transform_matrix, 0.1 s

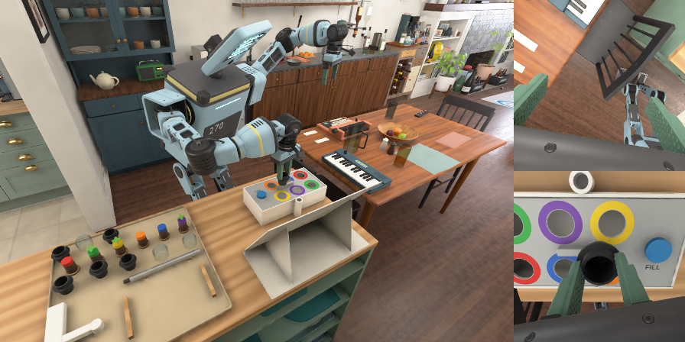R 513 -106 160, 0 0 -100, -19 -98 0, 35. L 425 440 389, 0 0 -100, 0 -100 0, 110. Base. Camera 899 -830 756, -47 66 -58, 81 59 1
right matrix: 0.982 -0.190 -0.003 0.513 -0.190 -0.982 -0.001 -0.106 -0.002 0.001 -1.000 0.160; gripper: 0.035
left matrix: 1.000 0.001 -0.001 0.425 0.001 -1.000 -0.002 0.440 -0.001 0.002 -1.000 0.389; gripper: 0.110
base: 0.000 0.000 0.000

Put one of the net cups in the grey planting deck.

right matrix: 0.984 -0.180 0.003 0.546 -0.180 -0.984 0.003 -0.061 0.003 -0.004 -1.000 0.160; gripper: 0.000
left matrix: 1.000 0.001 -0.001 0.425 0.001 -1.000 -0.003 0.440 -0.001 0.003 -1.000 0.389
